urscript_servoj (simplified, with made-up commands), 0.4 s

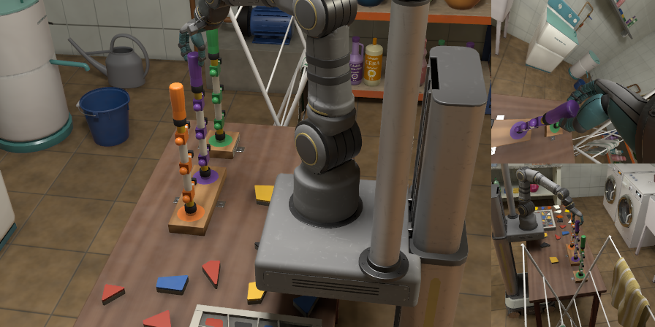R joints 44 -4 2 111 3 36 -5, 389 -273 366, 0 0 -100, 78 -63 0, 31, tips 12 17 104, 20 61 105, 5 61 105. Torso joints 589. Base. Camera -20 1079 1069, 18 -79 -58, -98 -19 -4
servoj([0.7714, -0.0672, 0.0379, 1.9364, 0.0509, 0.6326, -0.0812])
rq_move(157)
set_thumb([0.012, 0.017, 0.104])
set_index([0.020, 0.061, 0.105])
set_middle([0.005, 0.061, 0.105])
set_torso([0.589])
set_base([0.000, 0.000, 0.0000])

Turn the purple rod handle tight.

servoj([0.8306, 0.1532, -0.1069, 1.6815, 0.6738, 1.0953, -1.3825])
set_thumb([0.012, 0.017, 0.105])
set_base([0.000, 0.000, -0.0001])
